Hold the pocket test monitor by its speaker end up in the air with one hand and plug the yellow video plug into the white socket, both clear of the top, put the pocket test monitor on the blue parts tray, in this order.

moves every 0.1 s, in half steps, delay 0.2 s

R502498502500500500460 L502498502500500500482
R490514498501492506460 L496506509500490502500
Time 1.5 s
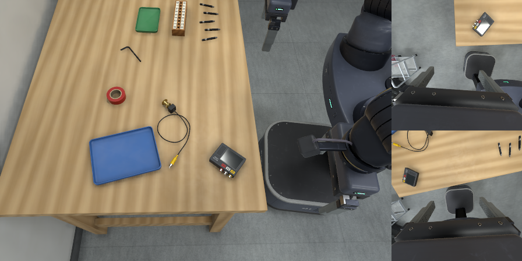C562 R551627394500600500511500599110e615553437 L566626293500600500511500599110e641549308

R473538491501482516460 L484516521499474504500
R456562483499472524500 L473528531500458508500
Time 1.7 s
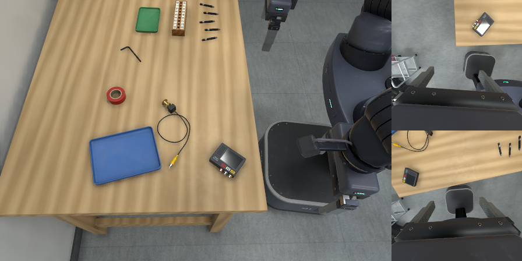C562 R550628394498600500508500600110e615553437 L565626294500600500508500600110e640549308

R444578476498464532460 L466536538500446510500
R438582473495460536460 L464538540498442510500
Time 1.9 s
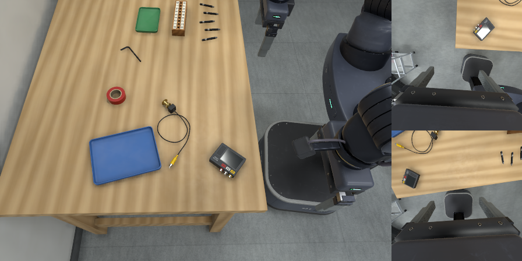C562 R546635392490599500498500600094e613554436 L562629297497600500492500600096e638549308

R436584471493458537460 L461540541496440509500
R434586471489458536471 L461540543496438511500
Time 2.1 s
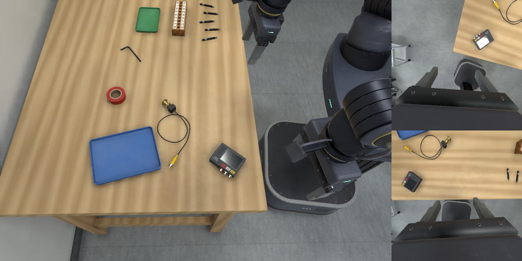C562 R539644389477597496483500599066e610556434 L558634301494600498471500596092e635550307

R435586469487458536500 L461540543494436511500
R441580470485460534500 L463540544494438509500
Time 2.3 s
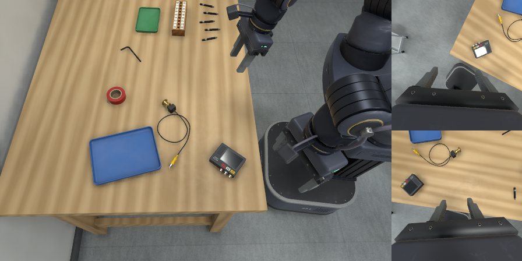C562 R531654385466593488468500595037e605559434 L553639305491599494449500586092e631550307

R449572471484464531500 L465540542493438507500
R456564475483468525500 L466540540493438507500
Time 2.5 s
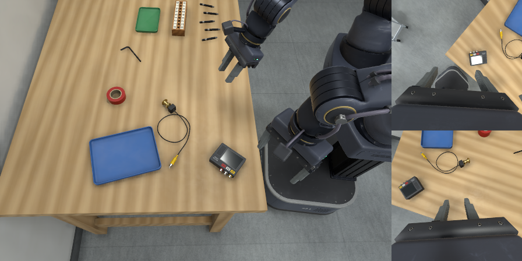C562 R524663382457588478454500589037e599564433 L549643310490599490430501572092e625551307

R462554478484472521500 L466540540491438506500
R474534487489480516500 L466540540491436506500
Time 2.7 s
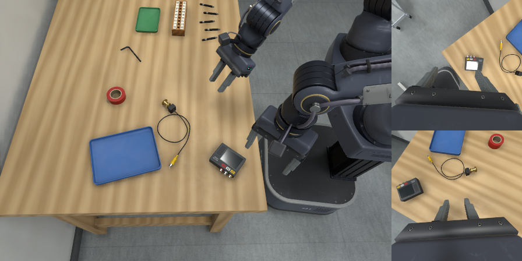C562 R519670379453582467443500582037e592570435 L545648314491598484416501554092e618553309

R491512494 L466540540491438504500
R498502498 L467540540489438504500
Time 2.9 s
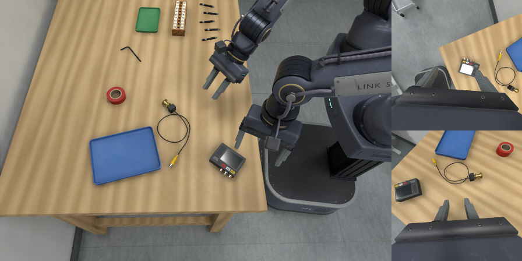C562 R516675377451577460437500577037e588575438 L541653319494598479405501532092e609555312

L467540540489438502500
L467540542490438500500
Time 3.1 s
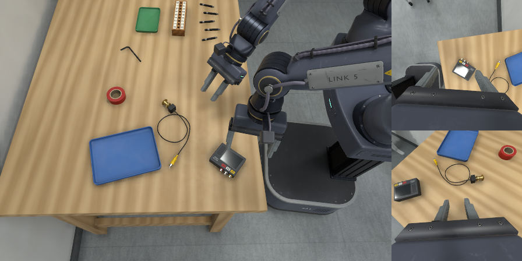C562 R516675377451577459436500577037e587575437 L537657323498597474400501509092e600558317

L469542541488438498500
L471542535490440498500
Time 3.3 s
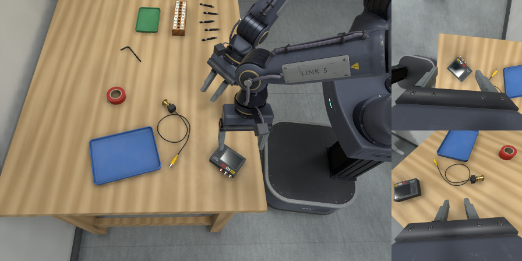C562 R515675377451577459436500577037e587576437 L533662328505595470401501485092e592562323

L471546531490440498500
L475548522491442496500e436566532
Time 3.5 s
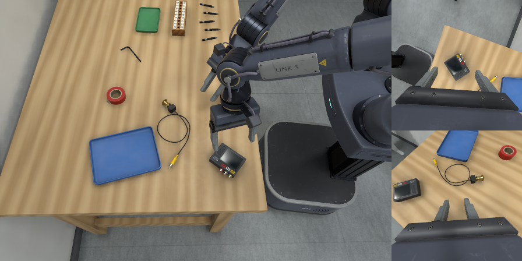C562 R515675377451577459436500577037e587576437 L529667332513594469407501463092e584568329

L479548514493446496500
L482544507495454497500
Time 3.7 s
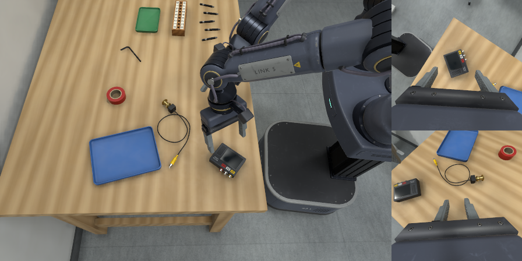C562 R515675377451577459436500577037e587575437 L527672334522592469418500443092e577575333

L485540503495460495500
L489526502496474497500
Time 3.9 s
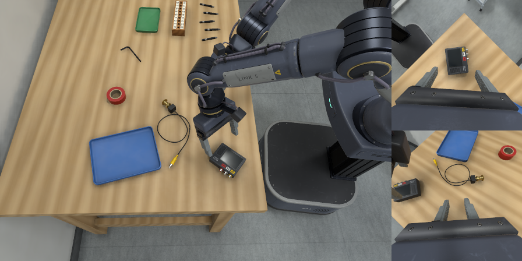C562 R515675377451577459436500577037e587575437 L524677335529591472430500429092e572581335

L496512499500488500500
hold
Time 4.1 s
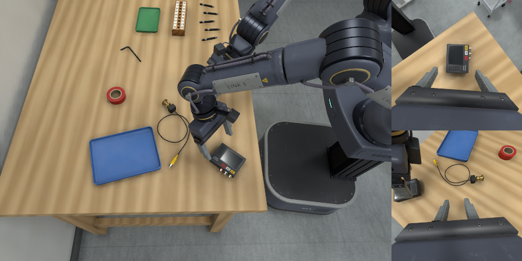C562 R515675377451577459436500577037e587575437 L523681335534590474438500421092e569586336

hold
hold
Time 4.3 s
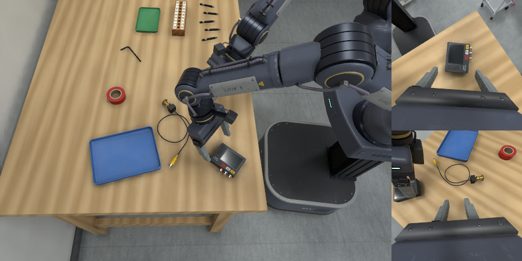C562 R515675377451577459436500577037e587575437 L523681335534591475440500420092e569587336

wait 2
R504498501 L504496503
hold
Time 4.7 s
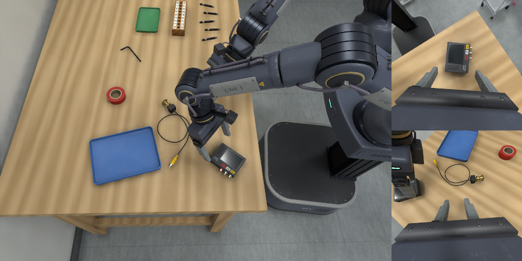C562 R515675377451577459436500577037e587575437 L523681335534591475439500420092e569587336

hold
hold
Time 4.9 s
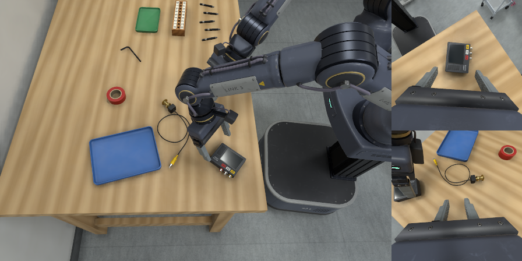C562 R516675377451577459436500577037e587575437 L523681336534591475439500420092e569586336

L509514494498500500500
L516530489
L516536491
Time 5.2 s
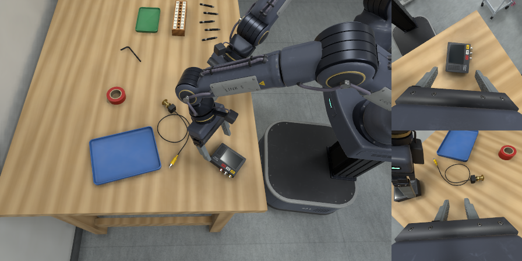C562 R516675377451577459436500577037e587575437 L523681335534591475439500420092e569587336

L511536494
L506530499
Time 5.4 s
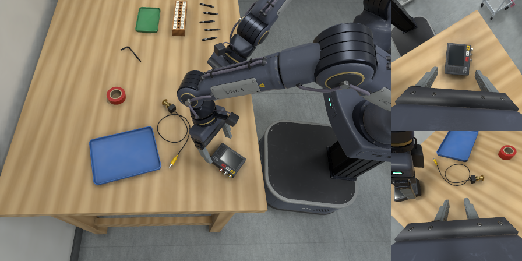C562 R516675377451577459436500577037e587575437 L525685334534590474439500420092e568588336

L502522500
L500512500
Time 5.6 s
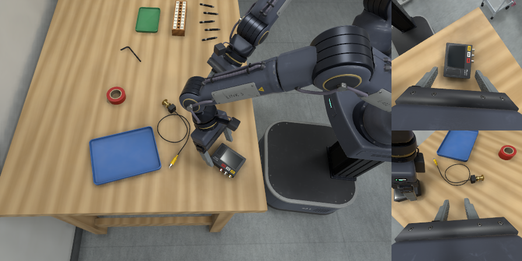C562 R516675377451577459436500577037e587575437 L526689333534590474439500420092e567589336

hold
hold
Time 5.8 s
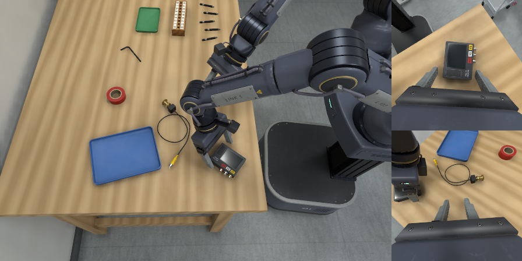C562 R516675377451577459436500577037e587575437 L525691333534590474439500420092e567590336

L504498501500500500460
L504498501500500500460
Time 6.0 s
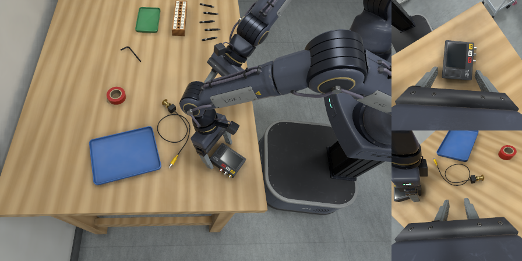C562 R516675377451577459436500577037e587575437 L525692333534590474439500420092e567590336

L502498500500500500460
hold
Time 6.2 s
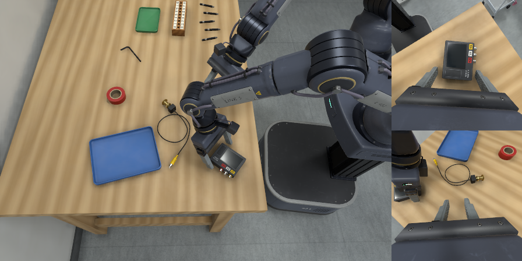C562 R516675377451577459436500577037e587575437 L526692333534590474439500420092e567590336

L502498500500500500460
L502498502500500500490
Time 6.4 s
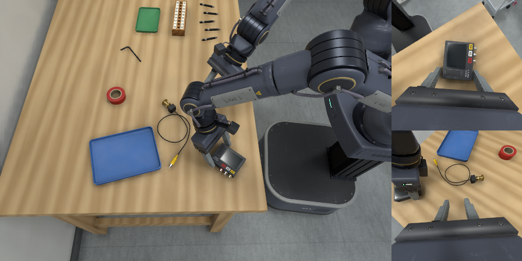C562 R516675377451577459436500577037e587575437 L525692333534590474439500420069e567590336

L502498502500500500490
L502498500500500500490
hold
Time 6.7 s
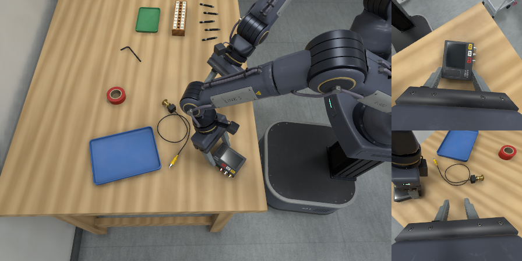C562 R516675377451577459436500577037e587575437 L525692333534590474439500420069e567590336

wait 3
L502470500
L500444500500504500500
L493438493500522502500
